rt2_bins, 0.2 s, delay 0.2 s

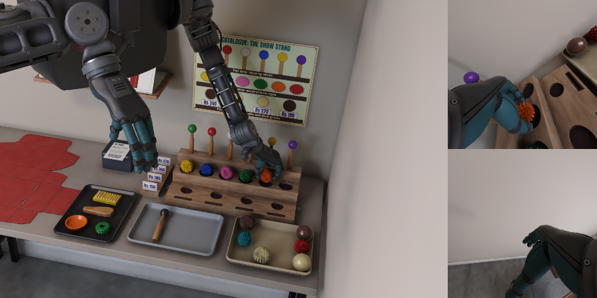R 422 -201 668, 0 0 -100, 100 0 0, 96, tips 15 -12 123, 21 106 124, 4 106 125, -13 107 122. L 116 572 106, -16 14 -98, -64 -77 0, 41, tips 15 -18 126, 22 -74 126, 5 -73 126, -10 -40 66. Base. Camera 1092 -641 1170, -60 60 -53, 68 73 7

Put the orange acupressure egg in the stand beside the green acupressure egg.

0 128 128 128 128 128 128 0 128 128 128 128 128 128 128 128 128 128 128 128 128 129 121 128 128 128 151 127 131 128 128 128 128 128 126 129 128 128 128 128 128 128
